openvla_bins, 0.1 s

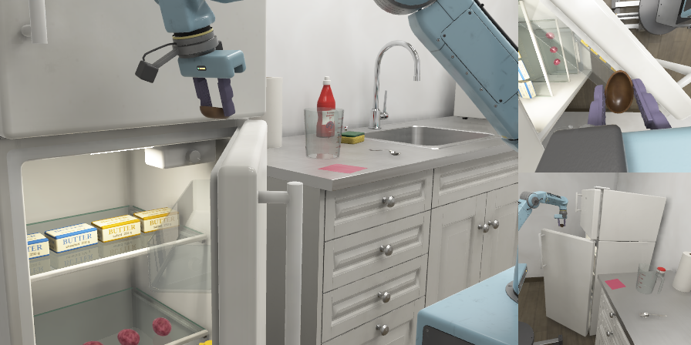R -80 -106 925, 18 90 41, 78 13 -62, 36. Base. Camera 309, 0 -98 -20

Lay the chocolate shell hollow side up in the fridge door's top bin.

122 134 126 126 142 131 120 128 128 128
